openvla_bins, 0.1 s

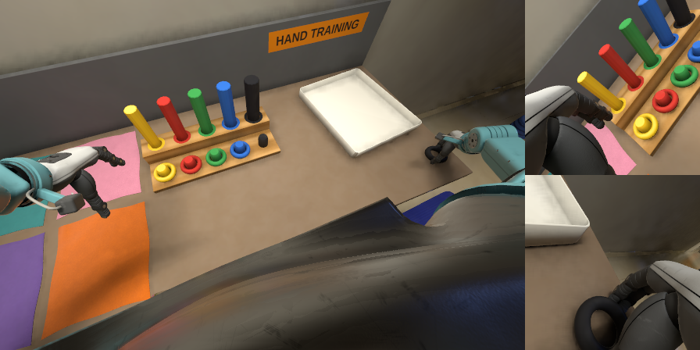R 627 -75 721, 0 48 87, 62 -69 38, 64, tips 15 9 124, 21 88 126, 4 88 125. L -315 22 419, 0 49 87, 12 87 -48, 96, tips 15 12 123, 21 -106 124, 4 -106 125. Base. Head -22 61. Camera 1409, 0 -49 -87

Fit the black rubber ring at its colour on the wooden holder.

128 128 127 128 128 128 129 127 125 129 128 130 128 128 129 128 128 128 128 128 128 128 255 128 128 128 128 128 128 128 128 128 128 128 128 128 128
